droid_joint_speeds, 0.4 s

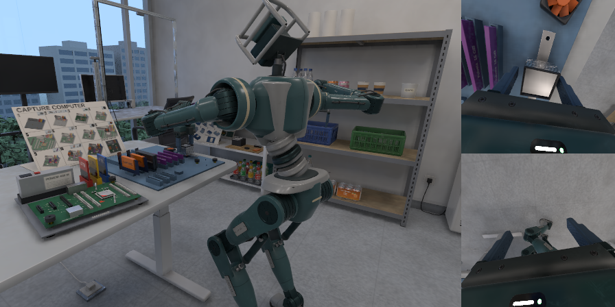R joints 94 135 -78 131 -82 102 -118, 140 -498 167, 1 1 -100, -91 -42 -1, 110. L joints 70 30 -72 92 72 -98 72, 487 128 53, 0 1 -100, 24 -97 -1, 76. Torso joints 292. Base. Camera -645 826 413, 72 -64 -28, -66 -75 3

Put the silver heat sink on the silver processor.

[0.00, 0.00, 0.00, 0.00, 0.00, 0.00, 0.00, 0.00, 0.00, 0.00, 0.00, 0.00, 0.00, 0.00, 0.00, 0.67, 0.000, 0.000, 0.000, 0.000]
